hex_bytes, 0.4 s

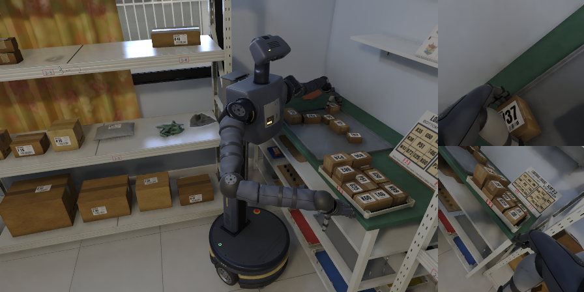R 419 854 815, 11 99 8, 82 -14 55, 96, tips 15 -12 123, 21 106 124, 4 106 125, -13 107 122, -28 104 102. L 803 890 1961, 0 100 0, -97 0 -22, 85, tips 15 3 124, 21 -96 126, 4 -97 125, -12 -97 121, -28 -98 106. Base. Camera 940, -2 52 85, 100 4 0

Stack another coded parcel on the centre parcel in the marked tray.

8008008008008008000008008008008008008008008008008008008008008008008008008098008008003717FF7C58008018428017FF83E8007FF83D8017F780B812800800800
